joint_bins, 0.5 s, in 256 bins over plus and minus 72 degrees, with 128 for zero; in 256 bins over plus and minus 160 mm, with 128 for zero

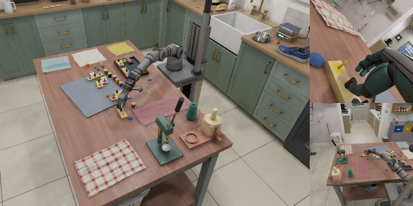R joints -23 67 14 32 -19 27 7, 696 345 51, 27 14 -95, 84 44 30, 25, tips 13 20 104, 20 59 105, 5 58 105. Torso joints 522. Base. Camera 1108 1440 1084, -39 -65 -65, -87 49 4

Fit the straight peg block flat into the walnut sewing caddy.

128 128 127 132 128 124 129 81 128 128 128 128 128 128 128 128 128 128 128 128 128
